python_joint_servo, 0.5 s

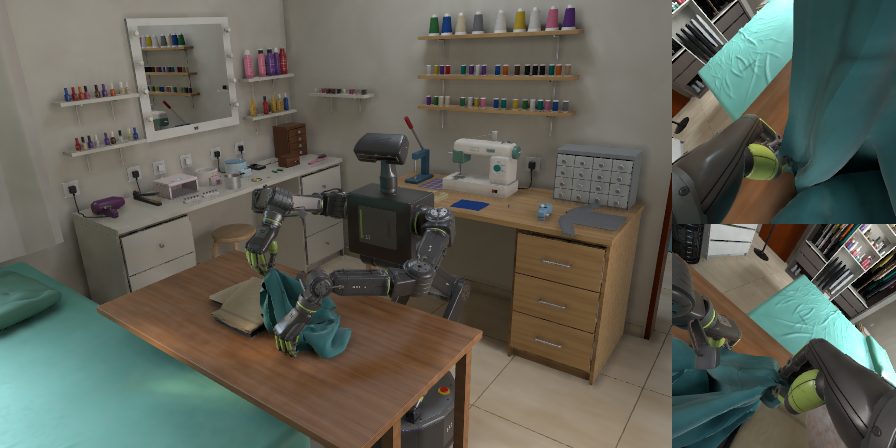R joints 105 23 -81 81 -109 84 -127, 590 -63 985, 1 0 -100, 100 8 1, 1, tips 18 33 123, 21 51 126, 3 47 126, -13 47 121, -27 49 109. L joints 79 19 -70 60 70 -66 16, 648 71 799, -13 -7 -99, -90 42 9, 0, tips 15 -41 125, 22 -52 126, 5 -50 125, -12 -47 122, -28 -49 109. Torso joints 258. Base. Camera 1560 1026 1644, -72 -60 -34, -63 78 -5
right.servo_j([1.829, 0.393, -1.419, 1.410, -1.902, 1.467, -2.210])
right.gripper.move(0.001)
right.move_thumb(0.018, 0.033, 0.123)
right.move_index(0.021, 0.051, 0.126)
right.move_middle(0.003, 0.047, 0.126)
right.move_ring(-0.013, 0.047, 0.121)
right.move_little(-0.027, 0.049, 0.109)
left.servo_j([1.371, 0.332, -1.215, 1.054, 1.225, -1.152, 0.272])
left.gripper.move(0.000)
left.move_thumb(0.015, -0.041, 0.125)
left.move_index(0.022, -0.052, 0.126)
left.move_middle(0.005, -0.050, 0.125)
left.move_ring(-0.012, -0.047, 0.122)
left.move_little(-0.028, -0.049, 0.109)
torso.move(0.258)
base.move(0.000, 0.000, 0.000)

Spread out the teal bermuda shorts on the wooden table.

right.servo_j([1.835, 0.390, -1.416, 1.409, -1.898, 1.472, -2.210])
right.gripper.move(0.000)
right.move_thumb(0.021, 0.075, 0.100)
right.move_index(0.018, 0.022, 0.111)
right.move_middle(0.006, 0.033, 0.118)
right.move_ring(-0.012, 0.047, 0.121)
left.servo_j([1.400, 0.368, -1.210, 1.134, 1.183, -1.178, 0.361])
left.move_thumb(0.022, -0.086, 0.095)
left.move_index(0.018, -0.024, 0.111)
left.move_middle(0.005, -0.037, 0.118)
left.move_ring(-0.012, -0.046, 0.122)
